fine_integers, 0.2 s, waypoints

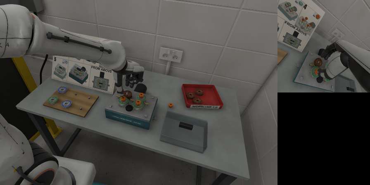R 525 -148 151, -1 -2 -100, 96 -27 -1, 54, tips 21 29 176, 34 104 178, 9 104 178, -14 57 94, -31 56 84. Base. Camera -69 -295 699, 72 10 -68, 18 -98 4
52477,-14780,15146,24970,18947,-373,5411,2088,2875,17635,3379,10413,17773,892,10420,17809,-1430,5709,9365,-3082,5595,8429,0,0,0

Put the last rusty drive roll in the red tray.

52673,-14816,15199,23669,20630,-251,5406,2025,2954,17626,3379,10346,17763,907,10433,17779,-1435,5720,9289,-3020,5594,8370,-10,-4,5
